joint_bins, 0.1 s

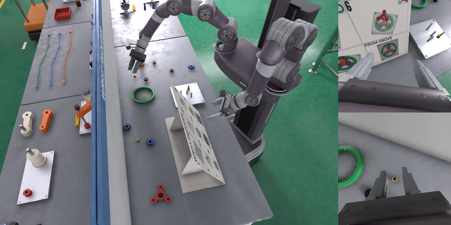R joints 44 50 21 73 69 34 63, 535 -482 60, 60 15 -79, 25 -97 1, 36. L joints 8 -5 59 119 115 42 8, 357 92 112, 44 -55 -71, -78 -62 1, 94. Torso joints 690. Base. Camera 873 603 974, -30 -56 -77, -85 52 -4

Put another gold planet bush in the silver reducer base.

128 130 129 127 129 128 127 97 128 128 128 128 128 128 128 255 128 128 128 128
